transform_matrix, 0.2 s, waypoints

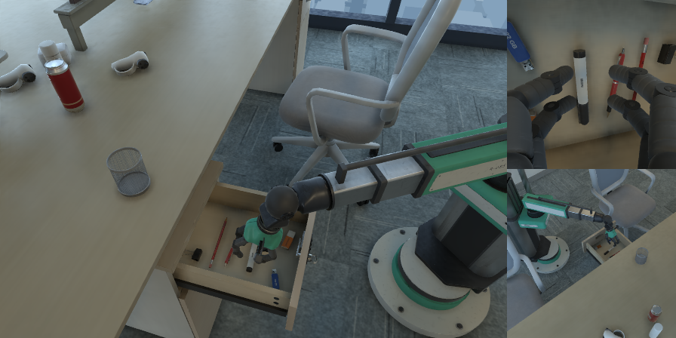R 742 -191 598, 22 -19 -96, 73 -62 29, 35, tips 18 -26 147, 18 26 146, -18 26 146, -18 -26 146. Camera 954 222 1428, -32 -60 -74, -88 48 -1
matrix: 0.644 0.733 0.221 0.742 0.765 -0.616 -0.188 -0.191 -0.002 0.290 -0.957 0.598; gripper: 0.035; thumb: 0.018 -0.026 0.147; index: 0.018 0.026 0.146; middle: -0.018 0.026 0.146; ring: -0.018 -0.026 0.146

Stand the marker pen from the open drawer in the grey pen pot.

matrix: 0.644 0.760 0.088 0.745 0.765 -0.639 -0.076 -0.190 -0.002 0.116 -0.993 0.588
